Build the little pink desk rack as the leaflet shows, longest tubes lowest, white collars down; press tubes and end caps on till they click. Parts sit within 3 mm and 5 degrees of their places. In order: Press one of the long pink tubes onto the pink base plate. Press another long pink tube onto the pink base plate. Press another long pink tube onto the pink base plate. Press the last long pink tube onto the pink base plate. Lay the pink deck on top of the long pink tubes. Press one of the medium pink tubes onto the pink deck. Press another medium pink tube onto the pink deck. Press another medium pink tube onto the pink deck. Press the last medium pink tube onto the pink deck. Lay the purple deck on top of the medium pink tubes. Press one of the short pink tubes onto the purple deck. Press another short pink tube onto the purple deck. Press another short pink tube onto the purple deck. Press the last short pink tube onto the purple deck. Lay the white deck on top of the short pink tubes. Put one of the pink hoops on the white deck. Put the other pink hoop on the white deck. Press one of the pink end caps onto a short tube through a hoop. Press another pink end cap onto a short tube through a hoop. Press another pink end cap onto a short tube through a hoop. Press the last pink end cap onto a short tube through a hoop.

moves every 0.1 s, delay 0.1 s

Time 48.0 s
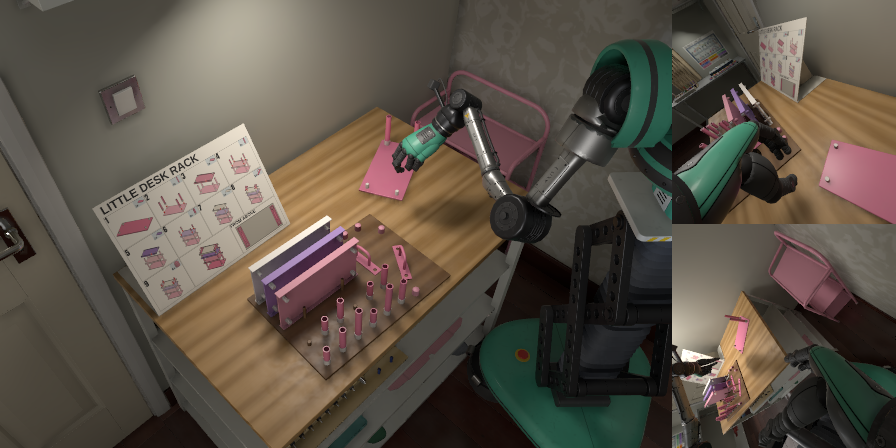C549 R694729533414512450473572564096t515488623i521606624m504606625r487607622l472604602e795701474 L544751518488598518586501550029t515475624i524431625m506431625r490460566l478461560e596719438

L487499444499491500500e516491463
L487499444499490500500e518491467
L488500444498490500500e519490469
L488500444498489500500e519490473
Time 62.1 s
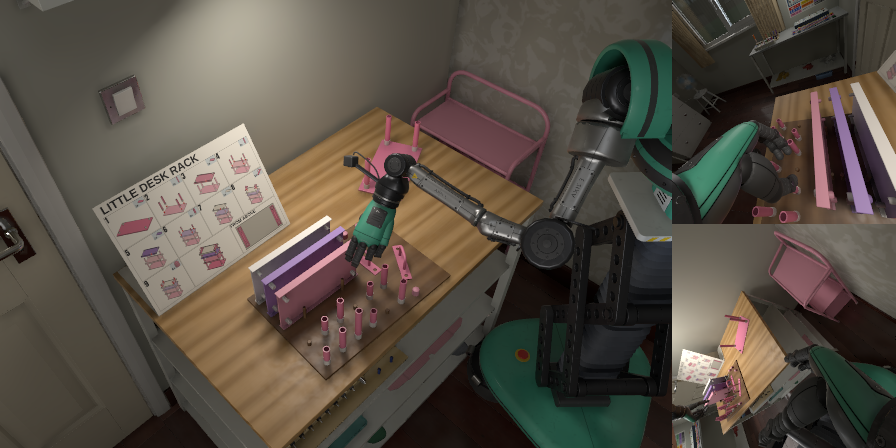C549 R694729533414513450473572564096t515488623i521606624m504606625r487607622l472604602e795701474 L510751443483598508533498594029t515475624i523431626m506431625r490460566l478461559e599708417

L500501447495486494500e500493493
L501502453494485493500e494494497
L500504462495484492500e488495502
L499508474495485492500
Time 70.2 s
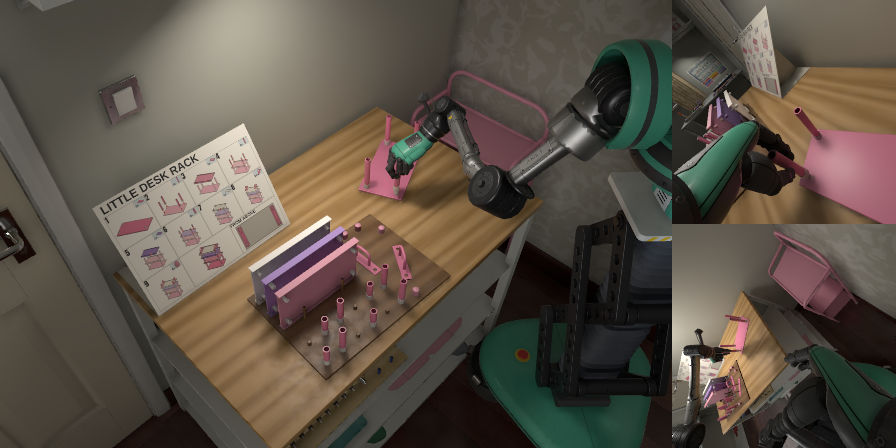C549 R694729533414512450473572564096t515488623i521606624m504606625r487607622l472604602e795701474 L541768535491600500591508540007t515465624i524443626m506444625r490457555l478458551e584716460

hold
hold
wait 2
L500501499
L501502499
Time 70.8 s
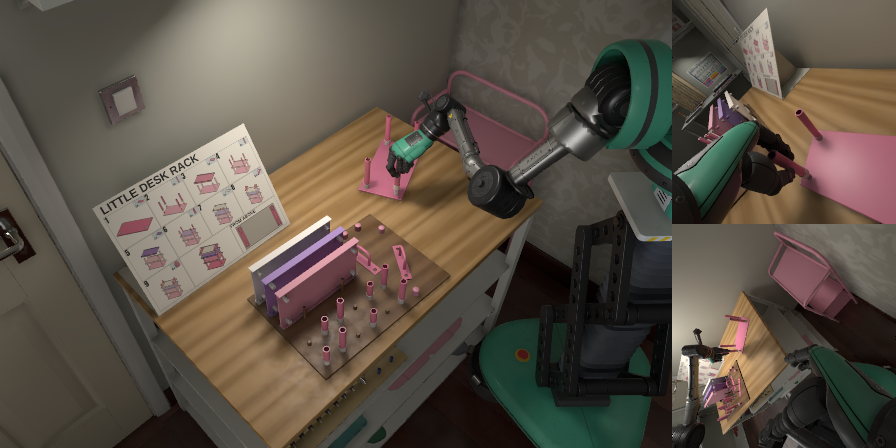C549 R694729533414513450473572564096t515488623i521606624m504606625r487607622l472604602e795701474 L541768535491600500591508540007t515465624i524443626m506444625r490457555l478458551e584716460

L501503499
L500503500
L499506500
L499509500
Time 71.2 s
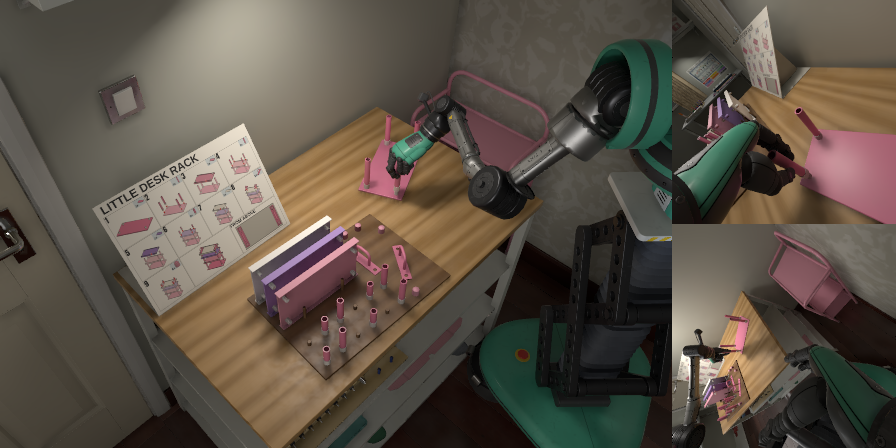C549 R694729533414513450473572564096t515488623i521606624m504606625r487607622l472604602e795701474 L541769535491600500591508540007t515465624i524443626m506444625r490457555l478458551e585716460

L500507500
L500503500
hold
L500500500t502490497i498511496m500502499
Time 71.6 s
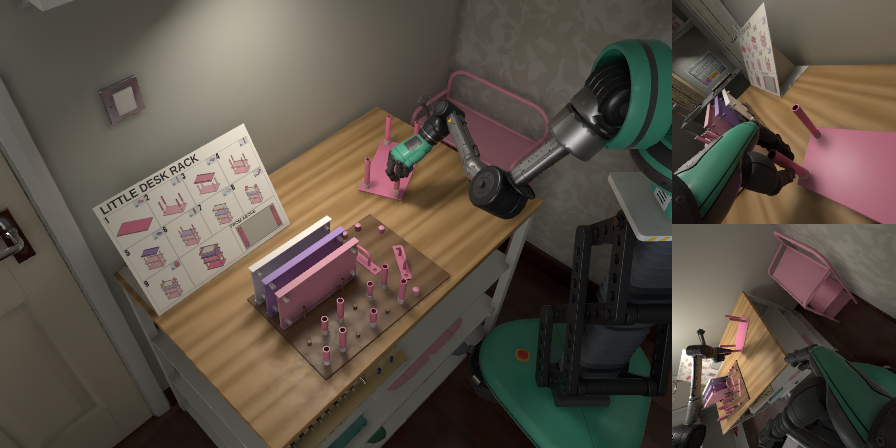C549 R694729533414513450473572564096t515488623i521606624m504606625r487607622l472604602e795701474 L541771535491600500591508540007t515465624i524443626m506444625r490457555l478458551e585716460

L500501500t502488497i498512496m500503499
L500505500t503482493i497515494m499506497r500500501
L500509500t503480493
L500512501
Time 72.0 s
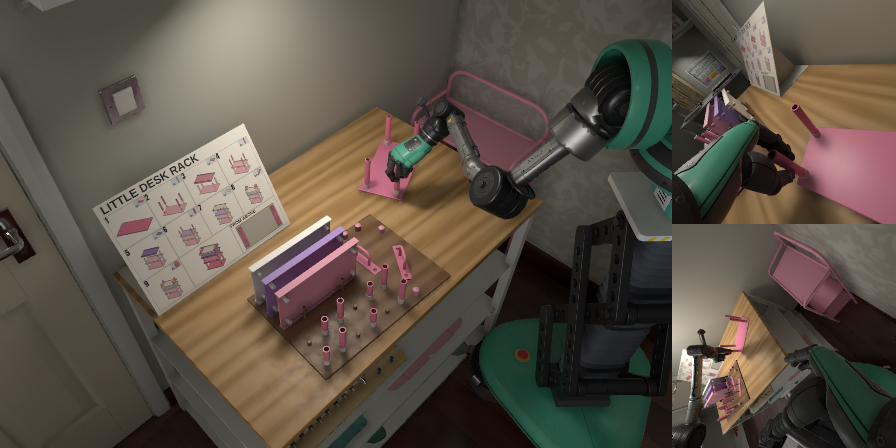C549 R694729533414512450473572564096t515488623i521606624m504606625r487607622l472604602e795701474 L541773535491600500591508540006t515465624i525444626m506444625r490457556l478458551e585717461

L500512500t504480492i496515493m500506497
L501512499t505477491i495516493m500507497r500500499
L500509499t506474489i495517492m500508496
L500500500t506473488i495518492m500509496
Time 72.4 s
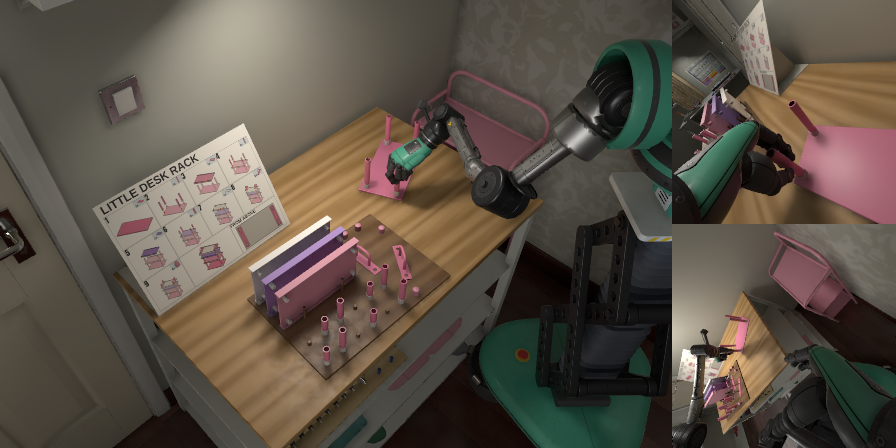C549 R695729533414512450473572564096t515488623i521606624m504606625r487607622l472604602e795701474 L541774535490600501591509540005t514464624i525444626m506445624r490457556l478458551e586717461

L500493500
L499492500i493518492
L498492500t505477490i491514493
Lt506475489i492516492m499512494
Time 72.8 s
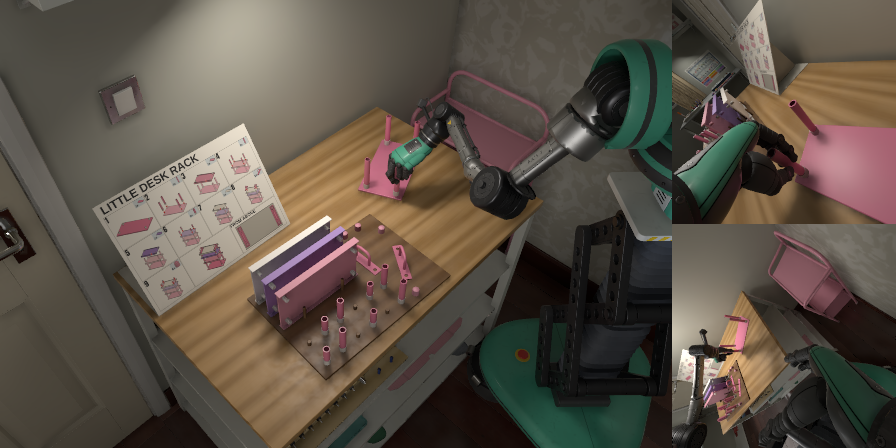C549 R694729534414513450474573563096t515488623i521606624m504606625r487607622l472604602e795701474 L541773535492600500591508540004t514463624i526445626m506443625r490457556l478458551e586717461

Li496518492
Lm500511495
Li496519491
hold
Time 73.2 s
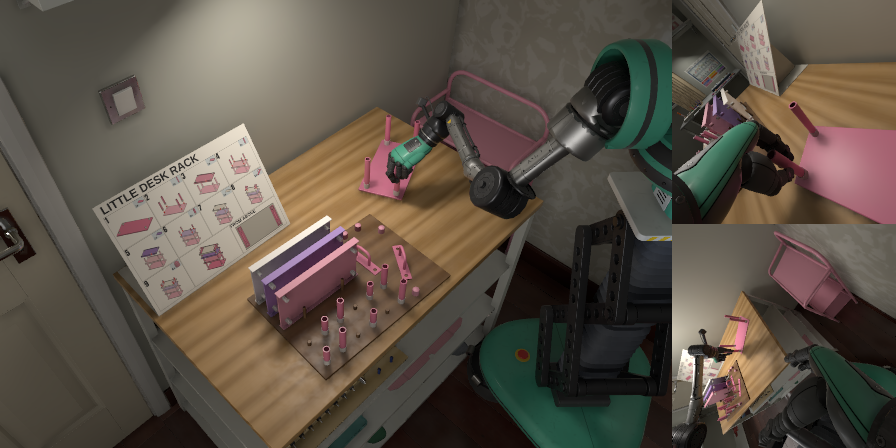C549 R694729533414513450473572564096t515488623i521606624m504606625r487607622l472604602e795701474 L541773535491600500591508540006t514464624i522443626m505445625r490457556l478458551e586717461

L500497500i499519492m500509495
L501498500t506473489m500507496
L501499500t503486496i501510497m500503498
Lt499501500i495500500m500499501
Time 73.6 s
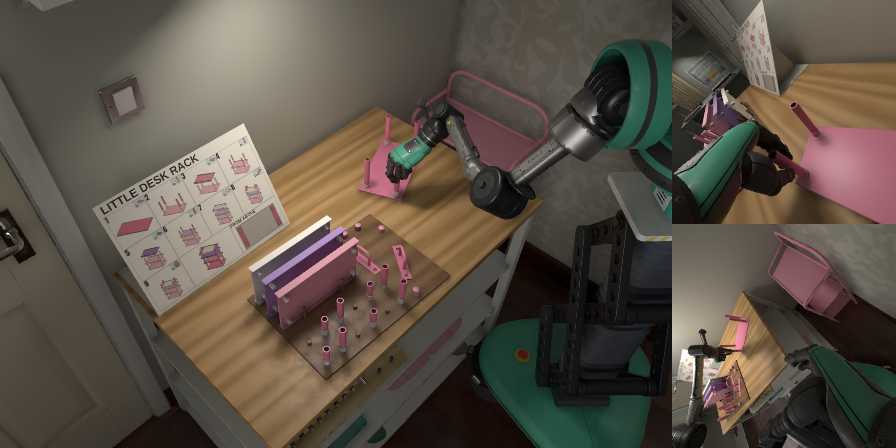C549 R694729533414513450473572564096t515488623i521606624m504606625r487607622l472604602e795701474 L541773534491600500591508540005t516465624i524442626m506447624r490457556l478458551e586717460

Lt499502500i494499500m500498501
Lt499502499i498499499m500498500
L501499501t500502499i498499499m500498499
Lt500503500i499498499m500495499r500501501l500500501
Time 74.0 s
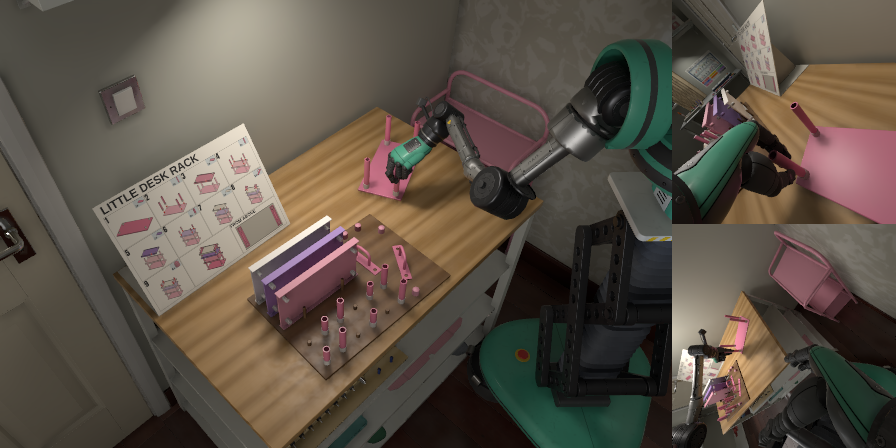C549 R694729533414513450473572564096t515488623i521606624m504606625r487607622l472604602e795701474 L541773535491600500591508540011t514467624i518439626m506443625r490457556l478458551e586717461

Lt500506500i501493499m500490500r500501502l500501501
Li502495499m501489500r500502506l501502505
Li504497499m501493500r500501504l500501503
Li503500500m501498500l501501506
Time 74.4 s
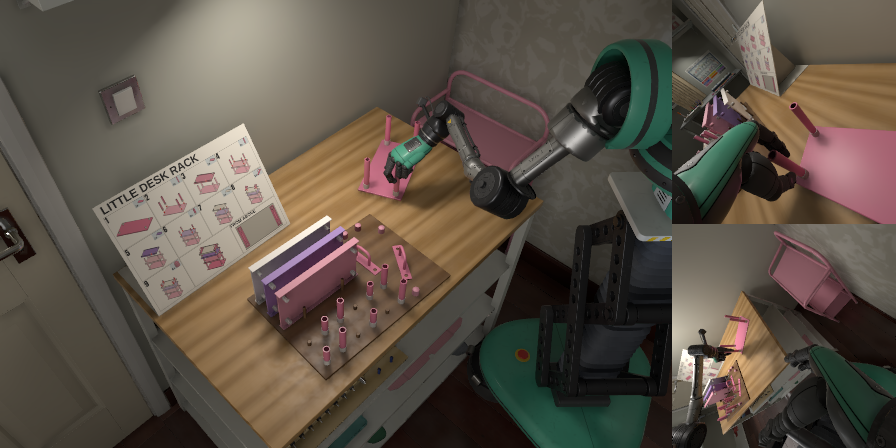C549 R694729533414512450473572564096t515488623i521606624m504606625r487607622l472604602e795701474 L541772535491600500591508540025t514473624i519433625m506433625r490459559l478460554e586717461

L500489499t501501500i503499500m500500501r500502503e495497498
L500472499r500502504l501501504e491494497
L499458499500502500500i502499500l500500502e488491493
L499453498501506499500i501500500r500500502l500500501e487490489
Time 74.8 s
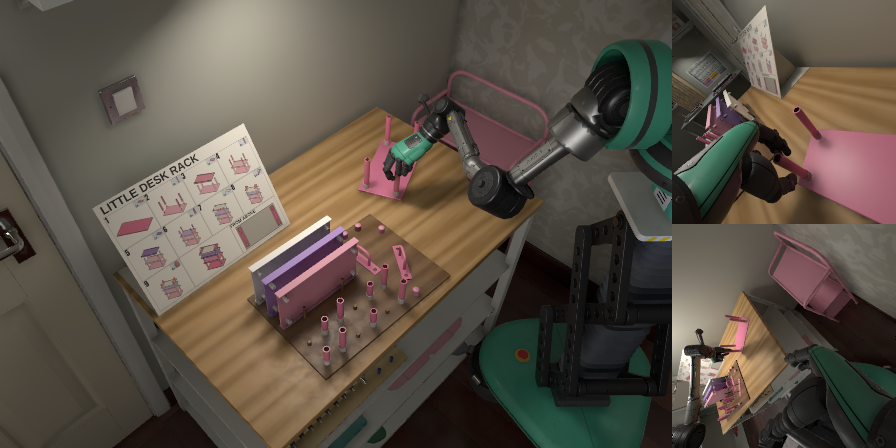C549 R694729533414512450473572564096t515488623i521606624m504606625r487607622l472604602e795701474 L541765535491600500591508540027t515474624i523432625m506432626r490461564l479461559e583715459

L497451495502511499500l500500501e486487481
L493451491503515498500r500499501e486485473
L488454485504517498500r500499501
L484458480504518497500
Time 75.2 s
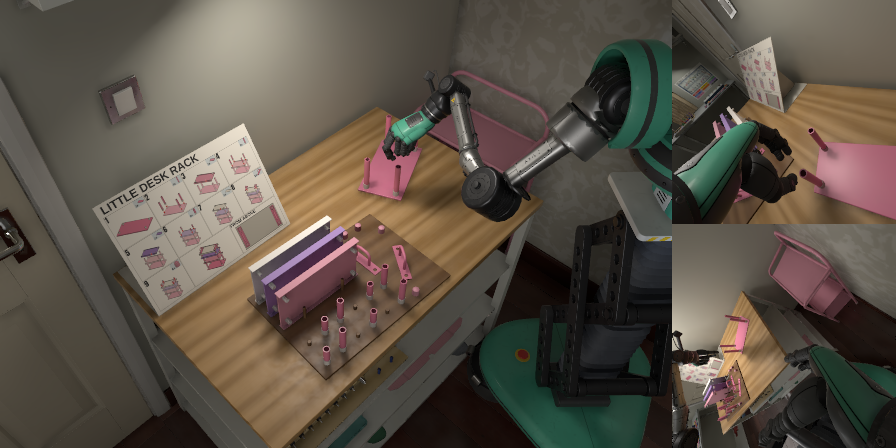C549 R694729533414512450473572564096t515488623i521606624m504606625r487607622l472604602e795701474 L539745533493600506597505524027t515474624i524432625m506432626r490460565l479461560e578709449

L480463474503519497500
L477467469503519498500
L475471463502518498500
L472475459502518499500
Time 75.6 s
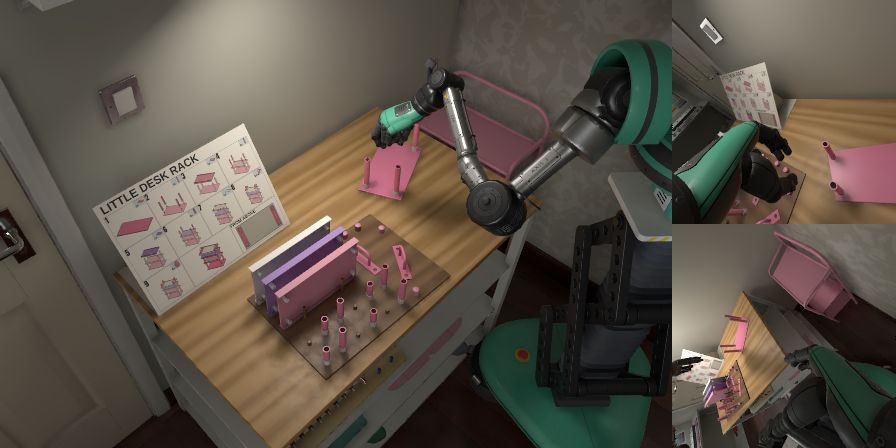C549 R694729533414512450473572564096t515488623i521606624m504606625r487607622l472604602e795701474 L531731522500599512600501498027t515474624i524432625m506432626r490460566l479461560e580705433

L471479456501517499500e515491465
L471483454501516500500e515490469
L471487453500515500500
L471491452500514501500
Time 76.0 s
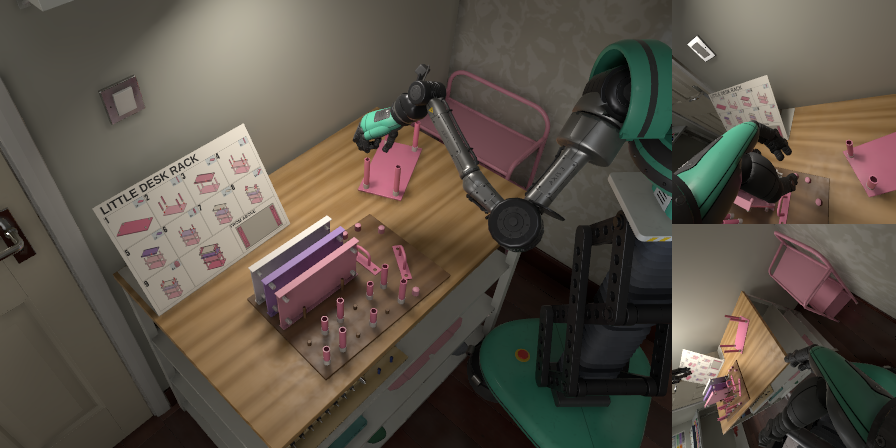C549 R694729533414512450473572564096t515488623i521606624m504606625r487607622l472604602e795701474 L520723504504599513597499474027t515474624i524432625m506432626r490460566l479461560e586701421

L472494451500513501500
L473496451500513502500
L474498451499512502500
L474501450499511503500e506499494
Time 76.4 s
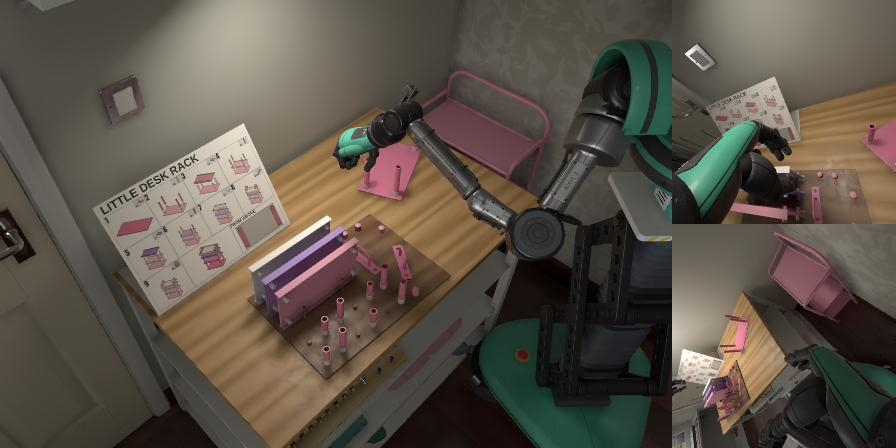C549 R694729533414512450473572564096t515488623i521606624m504606625r487607622l472604602e795701474 L509720484505599513590501456027t515474624i524432625m506432626r490460566l479461560e590699414

L474504451499511504500e505505500
L475509451499511505500
L477515453499511506500
L478521454500511507500
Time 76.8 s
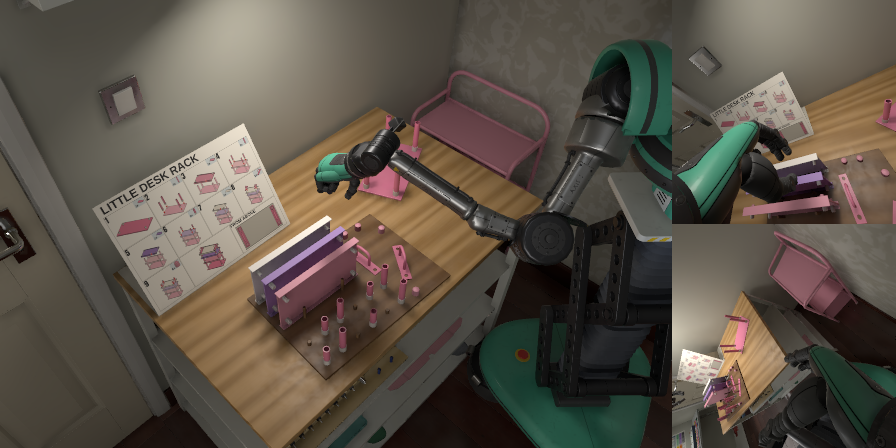C549 R694729533414512450473572564096t515488623i521606624m504606625r487607622l472604602e795701474 L498723463501599511582505443027t515474624i524432625m506432626r490460566l479461560e592699413

L481530459500511508500
L484538466500510509500
L488546476501509509500
L493551486501507508500
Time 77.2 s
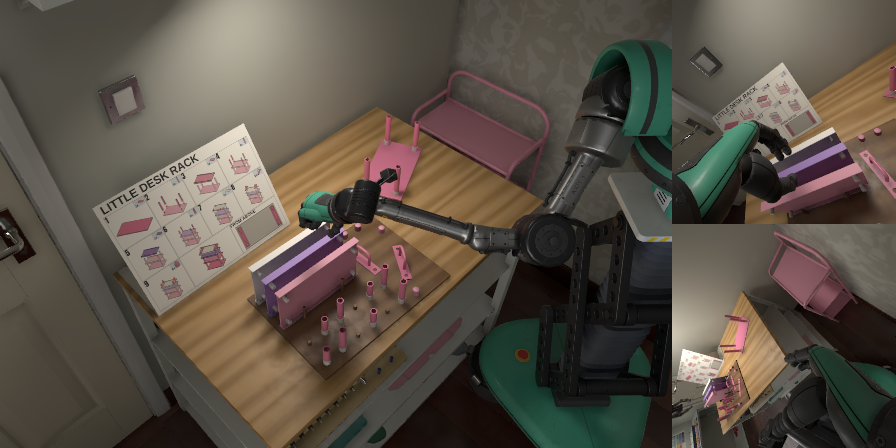C549 R694729533414513450473572564096t515488623i521606624m504606625r487607622l472604602e795701474 L491736448492599513572515432027t515474624i524432625m506432626r490460566l479461560e592702415

L497543493501505506500
L499526497
L500510499
L501504500
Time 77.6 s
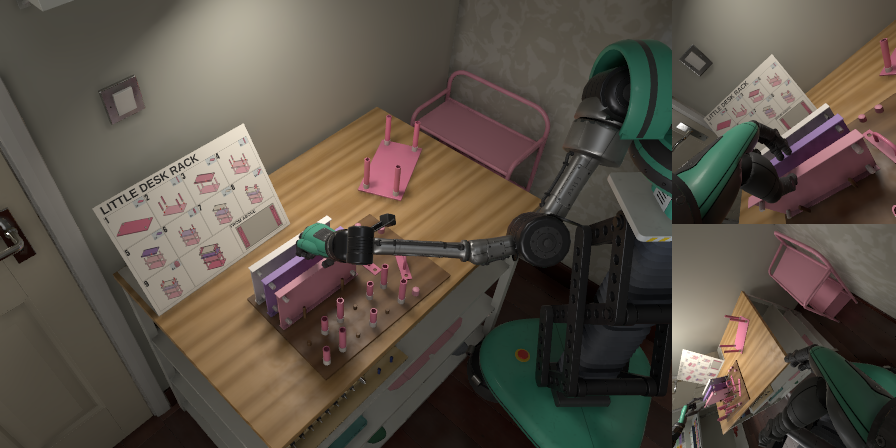C549 R694729533414513450473572564096t515488623i521606624m504606625r487607622l472604602e795701474 L489751445486598515566520428027t515474624i524432625m506432626r490460566l479461560e593706419

hold
hold
hold
L500509501501500500500t500498500i500502500m500502499
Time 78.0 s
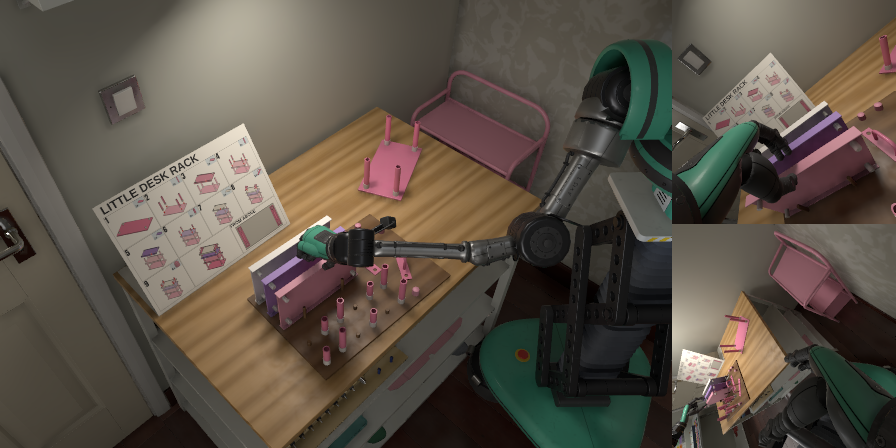C549 R694729533414513450473572564096t515488623i521606624m504606625r487607622l472604602e795701474 L489752445486598515566520428027t515474624i524432625m506432626r490460566l479461560e593706419

L500518501t500496500m500503499l500500499
L500524501501500500500t500499500i500501500m500501499l501500500
L500522501t500496500i500502500m500502500
L500514500t501486496i499507498m500507498r500500498l500500498
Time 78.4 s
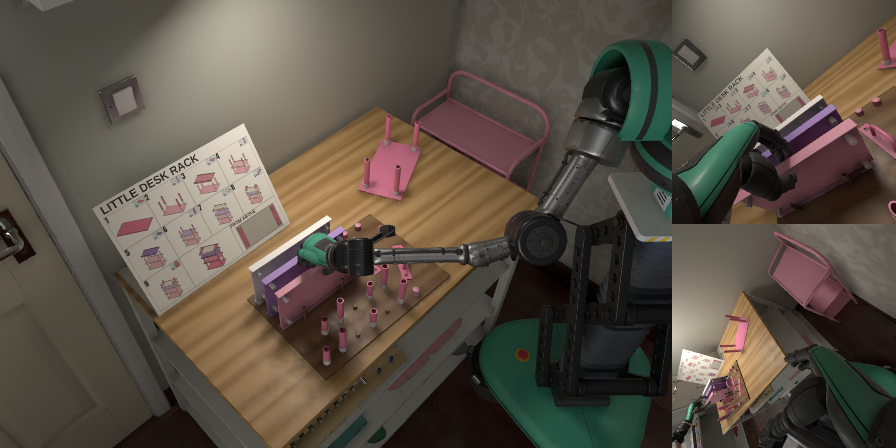C549 R694729533414513450473572564096t515488623i521606624m504606625r487607622l472604602e795701474 L490760446486598516566521428022t515471624i524434625m506434625r490460566l479461560e592708422

Lt500497500i500504500m500504500r499500500l499500500
Lt499499501i500503501m500504501r500500501
Lt499503502i501501501m500502501l500500501
Lt500499501i500504500m500504501
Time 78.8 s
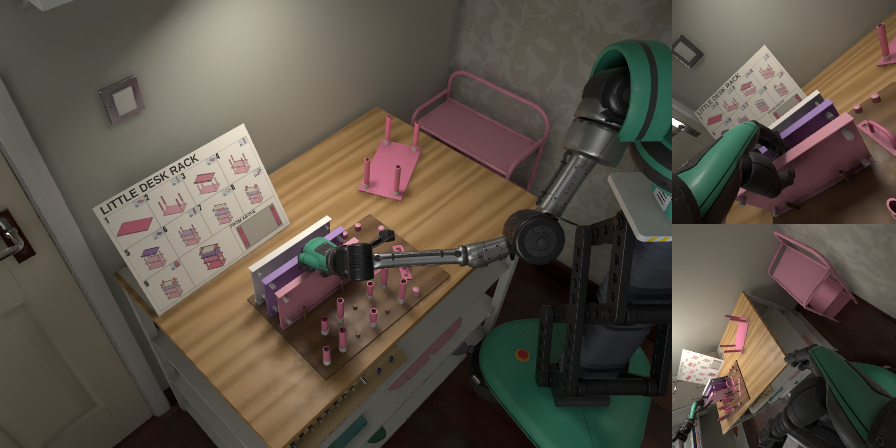C549 R694729533414512450473572564096t515488623i521606624m504606625r487607622l472604602e795701474 L490762446486598516566521428013t515467624i524439626m506440625r490460566l478461559e592708423

Lt500496500i500506500m500505500
Lt500496500m500505500
Lt500496500i500505500m500505500
Lt500496500i500506500m500505500
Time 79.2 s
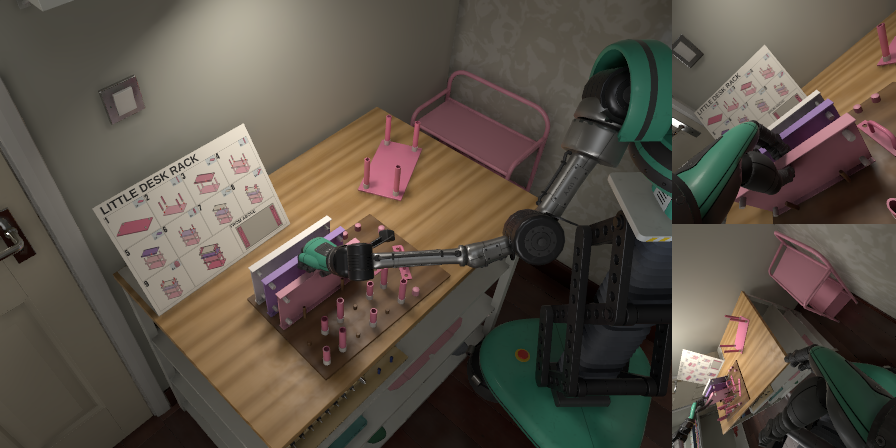C549 R694729533414513450473572564096t515488623i521606624m504606625r487607622l472604602e795701474 L489762446486598516566521428004t515463624i524444626m506445625r490460566l478461559e592708423

Lt500494498i499504499m500503499r500500499
Lt502481492i498509496m499508495r500500497l501500498
Lt504468484i496515492m499512492
Lt505467483i496515492m499514491r500500497l501500497
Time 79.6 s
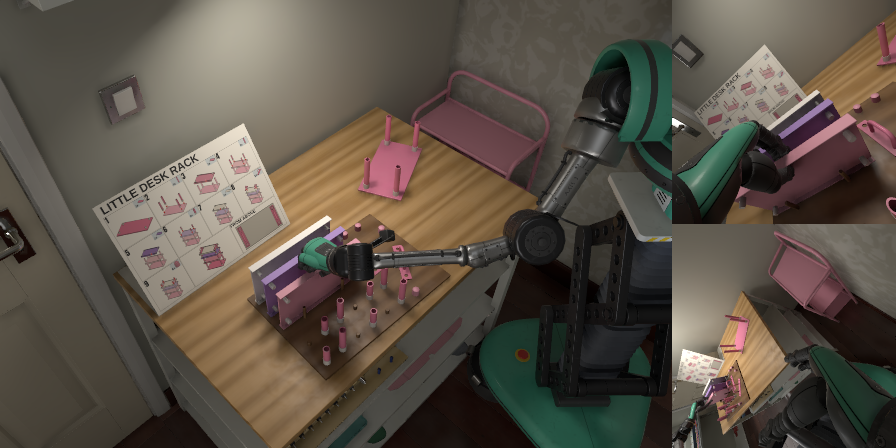C549 R694729533414513450473572564096t515488623i521606624m504606625r487607622l472604602e795701474 L490762445486598516566521428000t515461624i524447625m507447625r490460564l479461558e592708423

L500495501i496515493m498515491r500500497
L500477501l500500498
L501456501i499516493r500500497l500500498
L503441502t505469484r500500497l500500498
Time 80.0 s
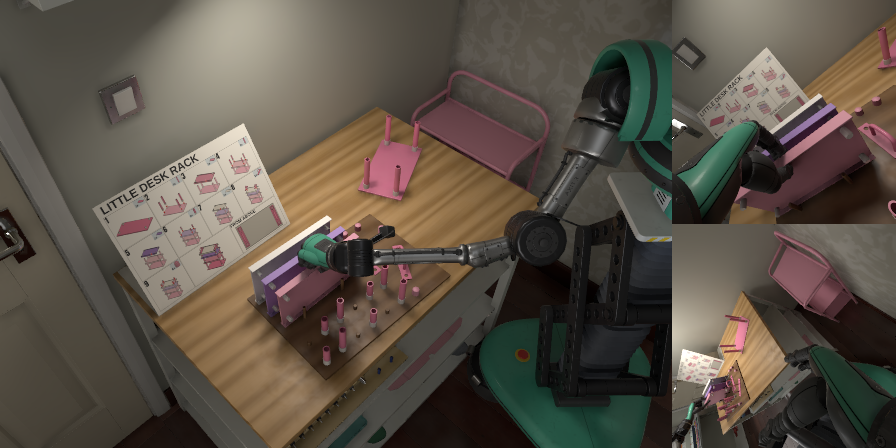C549 R694729533414513450473572564096t515488623i521606624m504606625r487607622l472604602e795701474 L489753446486598516566521428000t515460623i519447624m507447625r491460561l479461555e593707420

L506438503500500500500
L511447507495503503500i502516493r500499497l500499498
L515460512490506506500
L517473516486509509500
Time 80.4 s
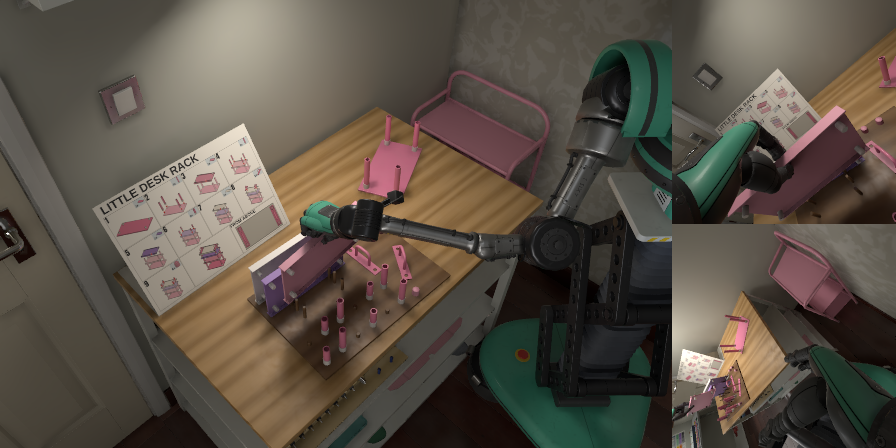C549 R694729533414513450473572564096t515488623i521606624m504606625r487607622l472604602e795701474 L493732448482598510563519424000t515460623i518447624m507448624r491459558l479460553e596702413

L517480517484511512500t503469484r499499499l500499498
L518485518483512513500
L520488520483512513500
L522491523484512513500t503469484i502517492r500499499l500499499e515508500
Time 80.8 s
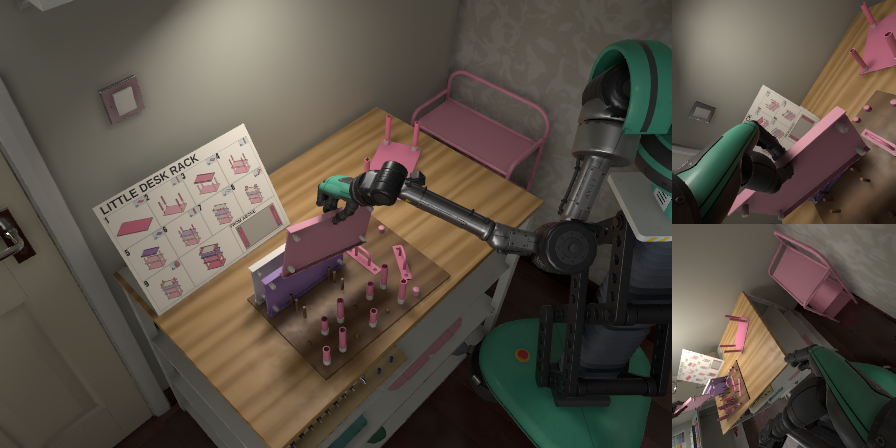C549 R694729533414513450473572564096t515488623i521606624m504606625r487607622l472604602e795701474 L500725454465593490547509412000t515460623i518447624m507448624r490458557l478459551e602700408

L523494525484512513500e515513504
L524497528484512514500
L525499530484513514500t502469484i500516493m498516491r500499499
L526500532485513513500
